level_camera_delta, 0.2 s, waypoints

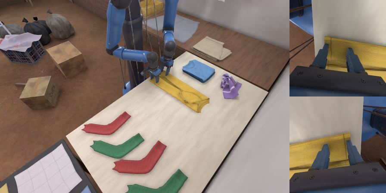R 63 794 798, 11 99 11, -69 0 72, 45. L 142 794 874, -12 99 -11, 69 0 -72, 46. Base. Camera 1566, -1 78 62, 100 2 0

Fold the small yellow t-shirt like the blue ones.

R500506502500501500500 L498506500500501500497 B500500500
